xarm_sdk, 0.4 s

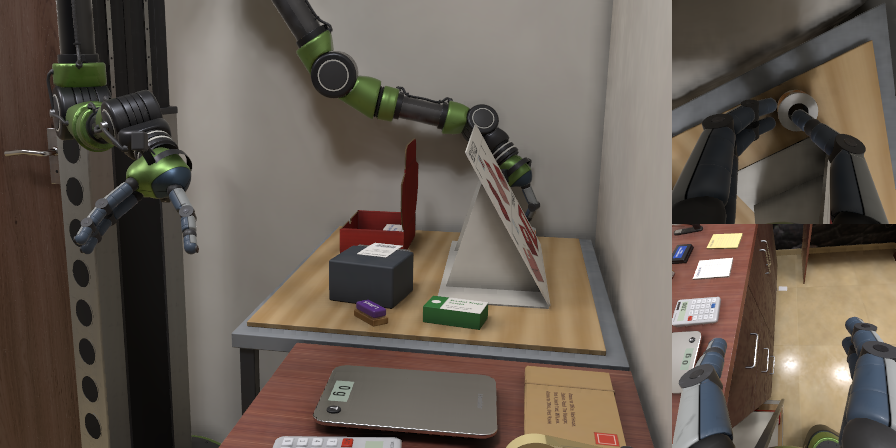R 541 -457 198, 38 -66 -64, -87 -50 0, 126, tips 0 -75 146, 12 74 147, -12 74 147. L 599 544 49, 8 17 -98, 99 -8 7, 17, tips 0 18 146, 12 -16 147, -12 -16 146. Base. Camera 1398 -1098 468, -61 76 -23, 78 63 0
right.set_servo_cartesian([541.0, -457.4, 197.7, 179.7, -49.9, -59.7])
right.set_gripper_position(850)
right.move_thumb(0.0, -74.9, 145.6)
right.move_index(11.5, 73.6, 146.7)
right.move_middle(-11.5, 73.6, 146.7)
left.set_servo_cartesian([599.2, 543.5, 49.4, 176.0, -9.8, 86.2])
left.set_gripper_position(113)
left.move_thumb(0.0, 17.5, 145.7)
left.move_index(11.5, -16.5, 146.7)
left.move_middle(-11.5, -16.4, 146.5)
base.move(0.0, 0.0, 0.0)

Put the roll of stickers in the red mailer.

right.set_servo_cartesian([540.9, -457.4, 197.7, 179.7, -49.9, -59.7])
left.set_servo_cartesian([599.8, 545.3, 31.9, 175.9, -9.9, 86.2])
left.set_gripper_position(112)
left.move_thumb(0.0, 17.2, 145.5)
left.move_index(11.5, -16.3, 147.3)
left.move_middle(-11.5, -16.2, 147.1)
base.move(0.0, 0.2, 0.0)
